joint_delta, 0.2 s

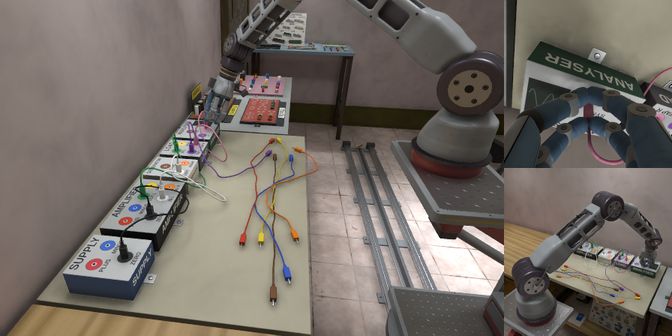R joints 30 53 80 32 38 -168, 916 -291 92, 35 17 -92, -42 91 0, 0, tips 18 -4 145, 18 5 146, -18 8 147, -18 -7 147. Torso joints 467. Base. Camera 659 776 514, 9 -86 -49, -99 -11 2

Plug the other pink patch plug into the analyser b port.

R499508499501494498500t500532476i500454460m500453460r500546461 B500500500
